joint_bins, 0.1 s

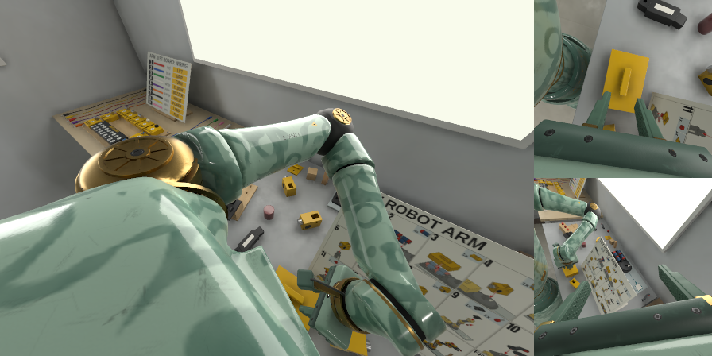R joints 106 58 -45 92 -86 106 -87, 480 -233 557, 22 82 -53, 91 3 42, 110. L joints 95 13 -110 128 -125 108 -161, 259 91 104, -17 31 -94, 88 47 -1, 40. Torso joints 255. Base. Head 62 47. Camera 140 70 569, 33 61 -73, 88 -48 0

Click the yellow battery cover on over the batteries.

128 128 128 128 128 128 128 255 125 130 123 130 123 125 131 92 128 128 128 128 128 128
